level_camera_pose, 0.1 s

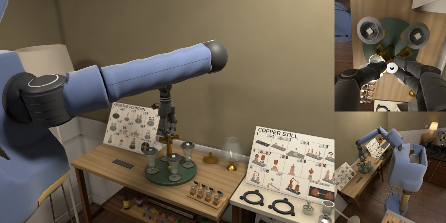R -36 647 1401, 0 100 0, 51 0 86, 14, tips 0 -19 176, 15 17 177, -15 20 178. Base. Camera 891, -2 35 94, 100 6 0
R491662600500600500551500586014t500500500i500500500m500500500 B500500500

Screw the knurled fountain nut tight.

R491662600500600500551500586000t500506498i500496499m500493498
